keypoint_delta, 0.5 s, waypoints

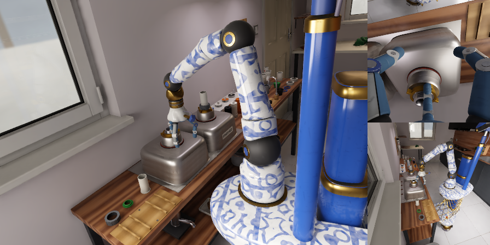R -80 502 930, -1 100 0, -98 -1 -20, 98, tips 0 -57 147, 50 28 147, -51 26 146. Base. Camera 688, -6 42 91, 99 14 0

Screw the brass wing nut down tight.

R445500516496500497504500499i500500501m504503501 B500500500
